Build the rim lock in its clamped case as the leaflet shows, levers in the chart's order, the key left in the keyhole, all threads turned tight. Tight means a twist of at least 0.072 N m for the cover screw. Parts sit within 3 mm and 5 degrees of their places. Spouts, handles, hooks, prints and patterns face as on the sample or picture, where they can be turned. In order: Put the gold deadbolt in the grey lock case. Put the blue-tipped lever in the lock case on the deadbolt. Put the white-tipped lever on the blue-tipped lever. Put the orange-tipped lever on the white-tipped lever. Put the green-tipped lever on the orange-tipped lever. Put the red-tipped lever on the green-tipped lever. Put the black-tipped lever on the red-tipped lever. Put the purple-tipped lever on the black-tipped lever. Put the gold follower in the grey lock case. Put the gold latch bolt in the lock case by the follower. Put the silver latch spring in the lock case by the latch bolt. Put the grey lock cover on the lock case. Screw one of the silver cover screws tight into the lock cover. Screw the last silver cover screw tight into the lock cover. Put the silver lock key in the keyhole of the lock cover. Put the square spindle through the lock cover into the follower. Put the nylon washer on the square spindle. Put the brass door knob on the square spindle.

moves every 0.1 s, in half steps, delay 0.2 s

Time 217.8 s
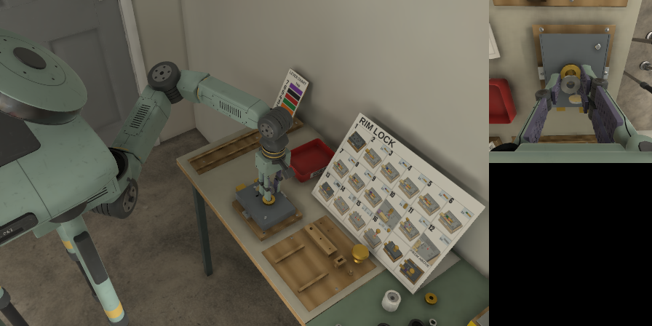C546 R519749468497600497416496445028e446693520

R502502501493500510500
R500502500496500509500
R500502500498500506500
hold
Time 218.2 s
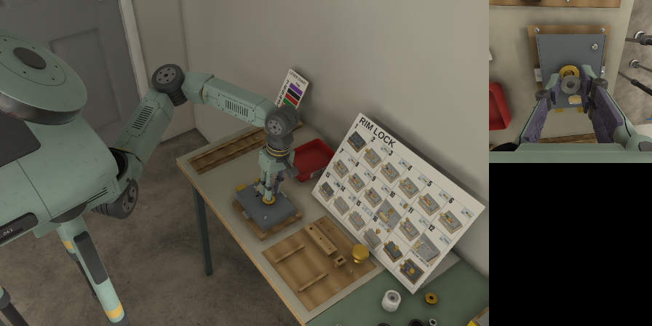C546 R519750468490599493417487446028e448694519

hold
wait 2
R500504500
R498510499
R498512499
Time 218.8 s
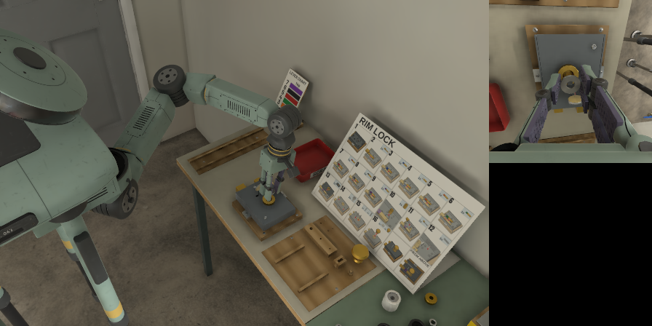C546 R519750468489599493417487446028e449695519

R500510500
R502510501
R500510500
R499510502
